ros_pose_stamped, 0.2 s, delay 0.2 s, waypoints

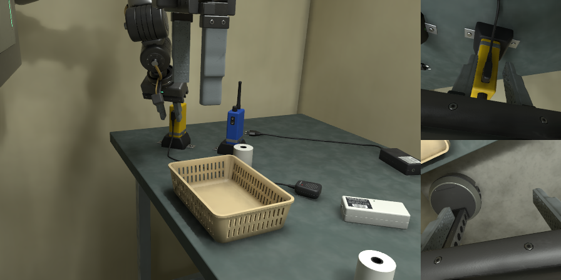R 396 -490 309, 0 0 -100, 0 -100 0, 110. L 503 97 103, 27 40 -88, -83 56 0, 36. Base. Camera 278 -898 387, 31 89 -33, 95 -31 4
right_pose: {position: {x: 0.3962, y: -0.4899, z: 0.3091}, orientation: {x: -1.000, y: 0.000, z: 0.000, w: 0.000}}
right_gripper: {position: 0.1100}
left_pose: {position: {x: 0.5031, y: 0.0971, z: 0.1029}, orientation: {x: -0.452, y: 0.856, z: 0.118, w: 0.220}}
left_gripper: {position: 0.0358}
base: {forward: 0.0000, left: 0.0000, turn_left: 0.000}

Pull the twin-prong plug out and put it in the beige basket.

right_pose: {position: {x: 0.3959, y: -0.4906, z: 0.3095}, orientation: {x: -1.000, y: 0.000, z: 0.000, w: 0.000}}
left_pose: {position: {x: 0.5052, y: 0.0972, z: 0.1022}, orientation: {x: -0.452, y: 0.857, z: 0.117, w: 0.220}}
left_gripper: {position: 0.0000}
base: {forward: 0.0005, left: 0.0000, turn_left: 0.000}
